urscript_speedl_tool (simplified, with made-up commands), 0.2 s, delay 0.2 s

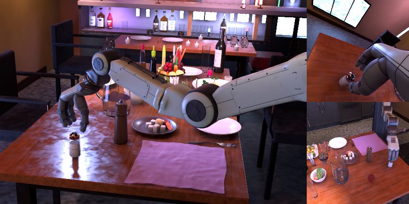R -243 520 1201, -1 100 0, -83 -1 56, 53, tips 20 20 149, 27 92 150, 6 92 150, -16 93 146. Camera 639, 1 34 94, 100 -4 0

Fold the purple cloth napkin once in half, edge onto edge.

speedl(in_tool([-0.110, -0.155, -0.004, 0.00, -0.01, 0.34]), a=5)
rq_move(181)
set_thumb([0.000, 0.000, 0.000])
set_index([0.000, -0.014, 0.000])
set_middle([0.000, -0.023, 0.000])
set_ring([0.000, -0.005, 0.000])
